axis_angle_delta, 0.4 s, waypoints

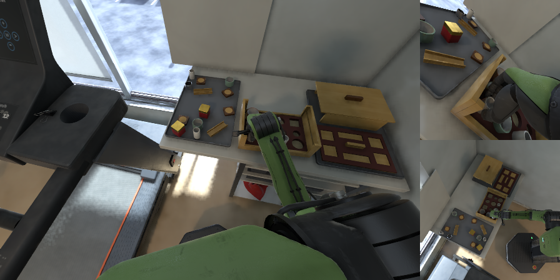R 468 -292 60, -4 -14 -99, 95 -30 1, 26, tips 15 25 124, 24 65 125, 6 66 125, -10 43 56. Base. Camera 117 -18 650, 52 -14 -84, -26 -97 0

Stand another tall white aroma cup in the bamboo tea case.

position: 1.3 -0.9 3.0; rotation: -0.06 -0.16 -0.98 2.9; gripper: 3.3; thumb: 0.0 -0.2 0.0; index: 0.0 0.5 0.0; middle: 0.0 0.4 0.0; ring: 0.0 -0.2 0.6
base: 0.0 0.0 0.0
